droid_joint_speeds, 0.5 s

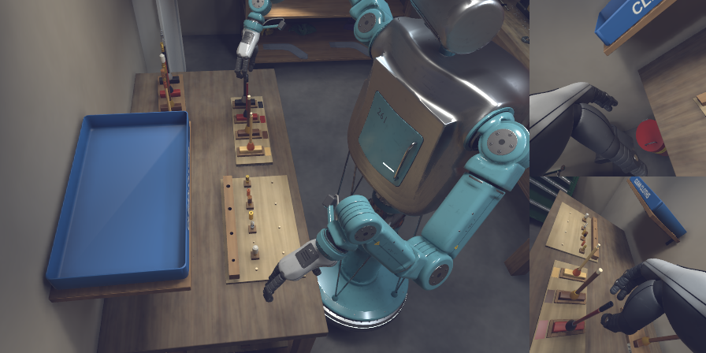R joints 41 112 -71 102 151 -39 -81, 306 -524 235, 3 2 -100, 80 60 3, 35, tips 15 22 124, 24 72 126, 6 72 125. L joints 43 17 -10 108 18 -106 15, 537 247 292, 0 0 -100, -100 0 0, 96, tips 15 12 123, 21 -106 124, 4 -106 125. Torso joints 396. Base. Camera 782 552 1104, -30 -56 -77, -90 43 4

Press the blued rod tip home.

[0.25, 0.05, -0.15, -0.08, -0.06, -0.18, 0.00, 0.64, 0.000, 0.000, 0.000, 0.000, 0.000, 0.000, 0.000, 0.000, 0.000, 0.01, 0.00, 0.00, 0.00, 0.00, 0.00, 0.00, 0.00, 0.000, 0.000, 0.000, 0.000, 0.000, 0.000, 0.000, 0.000, 0.000, -0.002, 0.000, 0.000, 0.000]
